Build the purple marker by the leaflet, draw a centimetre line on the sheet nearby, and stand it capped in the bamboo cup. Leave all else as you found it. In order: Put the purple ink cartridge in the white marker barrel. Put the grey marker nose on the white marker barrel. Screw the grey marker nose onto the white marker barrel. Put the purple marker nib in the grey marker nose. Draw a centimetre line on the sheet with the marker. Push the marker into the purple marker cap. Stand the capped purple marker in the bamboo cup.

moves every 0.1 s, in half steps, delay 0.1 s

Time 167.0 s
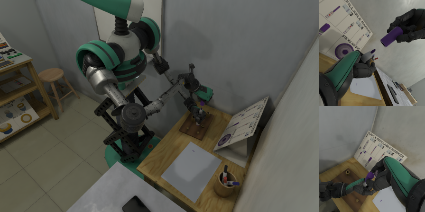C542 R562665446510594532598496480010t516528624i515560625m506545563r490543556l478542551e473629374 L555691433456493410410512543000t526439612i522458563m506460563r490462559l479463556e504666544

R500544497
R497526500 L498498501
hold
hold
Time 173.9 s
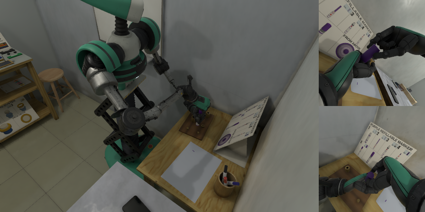C542 R563680447511594533598496480008t517529624i515561625m506545563r490543556l478542551e472635376 L555692434456492410410511543000t526439612i522458563m506460563r490462559l478463556e504667544

R498522501
hold
hold
hold
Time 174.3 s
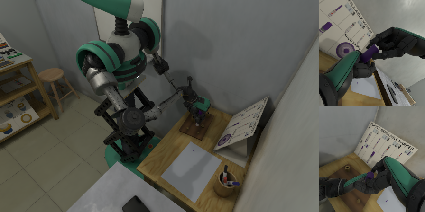C542 R563681447511594533598495480009t517529624i516560625m506545563r490543556l478542551e471636376 L555692434456491410410511543000t526439612i522458563m506460563r490462559l478463556e504667544

Rt501530488
R497506500
R496496498
R496490498
R497488500
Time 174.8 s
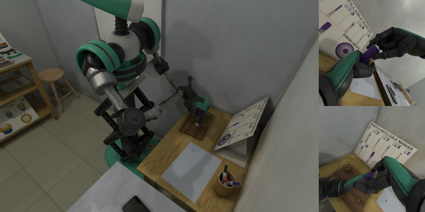C542 R563680447511594533598496480009t517529624i516560625m506545563r490543556l478542551e471635376 L555691434456491411410512543000t526439612i522458563m506460563r490462559l478463556e504667544

R499488498
R500490500 Lt495493496i499500500m500500501r500501500l500500499
R500492500 Li498500500m499500501l499500498
Li497500500l498500497
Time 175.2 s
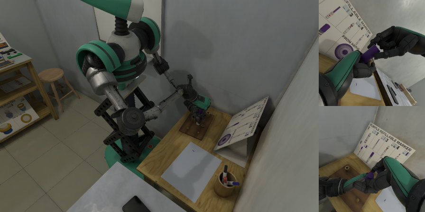C542 R562678447510594532598496480009t516529624i515560625m506545563r490543556l478542551e472635375 L555690433457493410410513542000t526439612i521458564m506460564r490463559l478463556e504666545

Lr499499499l498499496
Rt502531488 Li500500499m500499500r499498498
Li502501498m500499499r499497498l500498497
Li503501497m501498498l501497498
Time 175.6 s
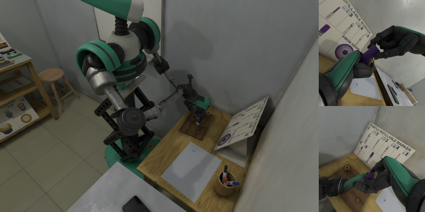C542 R562678447511594532598496480009t516529624i516560625m506545563r490543556l478542551e471635375 L555690434456494410410513543000t525439612i519458564m505460565r490463558l477464554e504666545

Lt498493495i501500500m501500499r500500501l501498500
Lt498499500i500505512m500501504
Lt493519511i500499540m500501522r501505511l501501505
Lt492550515i501471560m499474552r499490545l501501527
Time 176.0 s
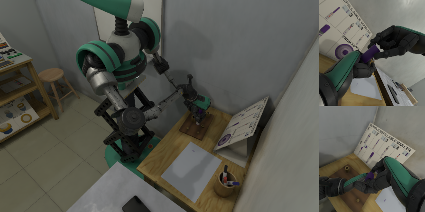C542 R562678447511594532598496480009t515529624i516560625m506545563r490543556l478542551e472635375 L555690434457494410410513543000t525442614i520460567m506461567r490463560l478464556e504666545

Lt491563507i504438553m499441555r496453561l497478549
Lt496548498i502440524m499442535r497435548l491443544
Lt498527495i499464499r499441517l493434519
Li498488496m500481499l497459499
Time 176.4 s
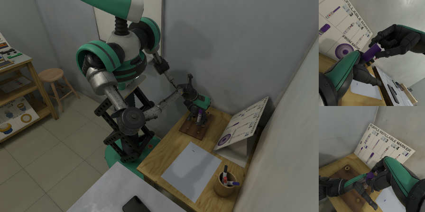C542 R562677447511594533598496480009t515529624i516560625m506545563r490543556l478542551e472635375 L555691434456494410410512543087t515507625i523403627m504407626r487414624l473427610e504666545

Lm500490499r500487498l500481493
Lt500501500r500495499
L502500506
L511498524
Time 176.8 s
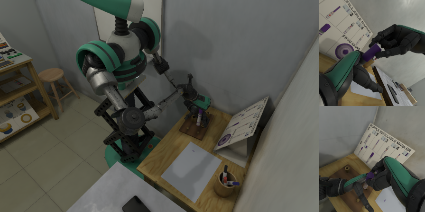C542 R562677447511594532598496480009t515529624i516560625m506545563r490543556l478542551e472635375 L555691434456494410410512543096t515513623i521399626m504394625r488394622l472397603e504666545

L515496529
L509498518
hold
hold
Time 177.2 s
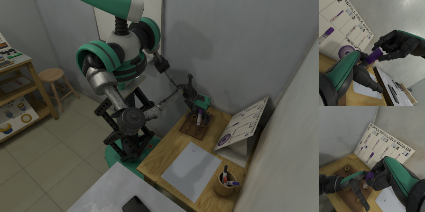C542 R562677447511594532598496480009t515529624i516560625m506545563r490543556l478542551e472635375 L557691438456494410410512543096t515512623i521399626m504394625r488393622l472396602e505665547

hold
hold
hold
R492476486
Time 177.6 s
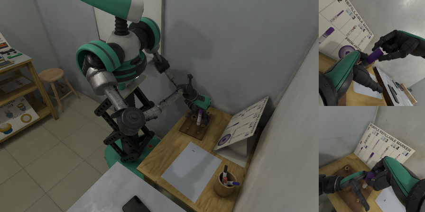C542 R562677447511594532598496480009t515529624i516560625m506545563r490543556l478542551e472635375 L557691438456494410410512543096t515512623i521399626m504394625r488393622l472396602e505665547

R486452468t504528489i505474488
R487430447t504527490i505476490
R492420433t503525491i504477491
R508418421i504478491
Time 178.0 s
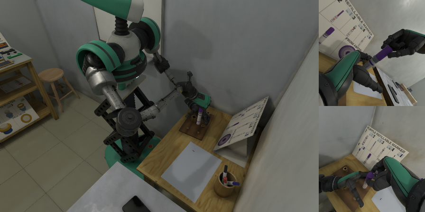C542 R560667439511594532598496480009t515529624i515561625m506545563r490543556l478542551e467629369 L557691438456494410410512543096t515512623i521399626m504394625r488393622l472396602e505665547

R521426416t502524492e484452469
R529436410t502523492i504478491e485456474
R527446404e483464478
R524462396
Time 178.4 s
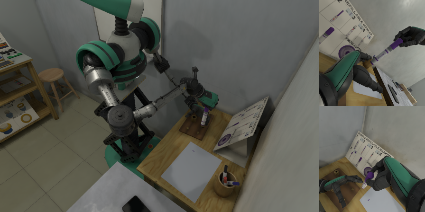C542 R564653421511594532598496480009t515529624i515561625m506545563r490543556l478542551e463620363 L557691438456494410410512543096t515512623i521399626m504394625r488393622l472396602e505665547

R519476390t502522493i504479492
R517488387
R514498386498500501500
R514502386
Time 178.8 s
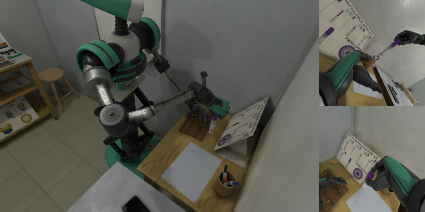C542 R569648398510594532598496480009t515529624i517561626m506545563r490543556l478542551e459618360 L557691438456494410410512543096t515512623i521399626m504394625r488393622l472396602e505665547

R515502388
R514500386500500500500
R512502388
R514502386500498500500e520486507
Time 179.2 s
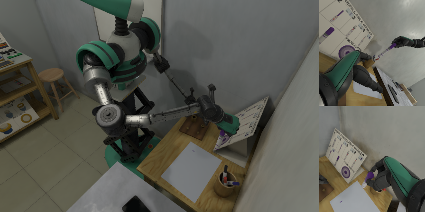C542 R572648374510594532598497480009t515529624i517561626m506545563r490543556l478542551e459617360 L557691438456494410410512543096t515512623i521399626m504394625r488393622l472396602e505665547

R513502392
R511500409
R508502434t504522493
R503500465
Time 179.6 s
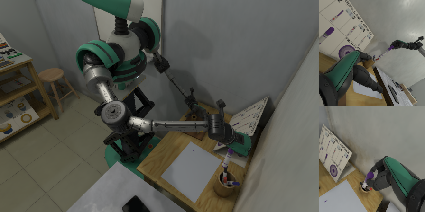C542 R574649354509594533598497481009t515529624i517561626m506545563r490543556l478542551e465614363 L557691438456494410410512543096t515512623i521399626m504394625r488393622l472396602e505665547

R502498489
hold
R500498500498500501500
R500500500
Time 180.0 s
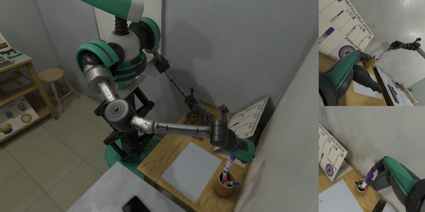C542 R575649351509594532598497481009t516529624i517561626m506545563r490543556l478542551e466614363 L557691438456494410410512543096t515512623i521399626m504394625r488393622l472396602e505665547

hold
hold
hold
hold
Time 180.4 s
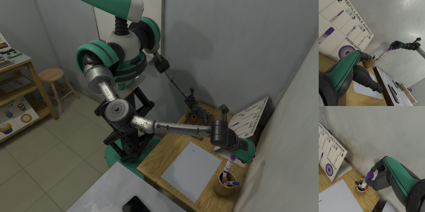C542 R575649351509594532598497481009t516529624i517561626m506545563r490543556l478542551e466614363 L557691438456494410410512543096t515512623i521399626m504394625r488393622l472396602e505665547

hold
hold
hold
hold
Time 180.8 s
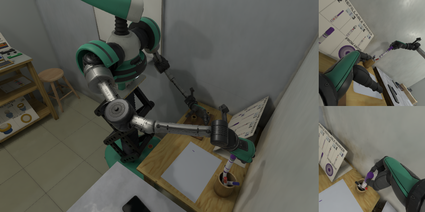C542 R575649351509594532598497481009t516529624i517561626m506545563r490543556l478542551e466614363 L557691438456494410410512543096t515512623i521399626m504394625r488393622l472396602e505665547

hold
hold
R502520499
R504544499499500498500
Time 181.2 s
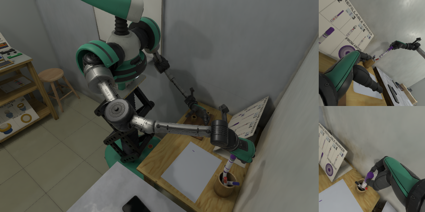C542 R575649351509594532598497481009t516529624i517561626m506545563r490543556l478542551e467614363 L557691438456494410410512543096t515512623i521399626m504394625r488393622l472396602e505665547

R504562499t504522493
R502566499
R500566500
R500564500
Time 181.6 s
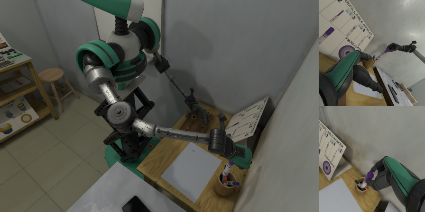C542 R575662350509594532598496481009t518529624i517561626m506545563r490543556l478542551e467620365 L557691438456494410410512543096t515512623i521399626m504394625r488393622l472396602e505665547

R496560498
R493556498
R494554499
R497556500
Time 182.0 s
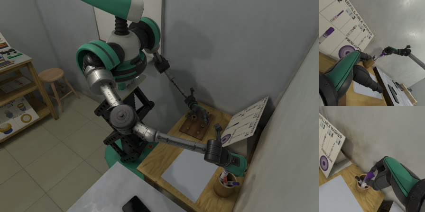C542 R575675350510594532598496481009t518529624i517561626m506545563r490543556l478542551e468625368 L557691438456494410410512543096t515512623i521399626m504394625r488393622l472396602e505665547

R498552501
R498548501
R500526500
R500510500
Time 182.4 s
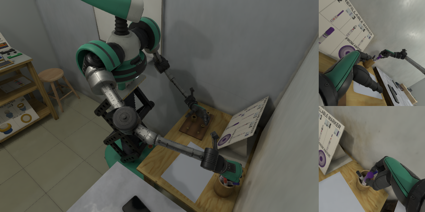C542 R574685350510594532598496481009t518529624i517561626m506545563r490543556l478542551e470628370 L557691438456494410410512543096t515512623i521399626m504394625r488393622l472396602e505665547

hold
hold
hold
R500504500
R500508500
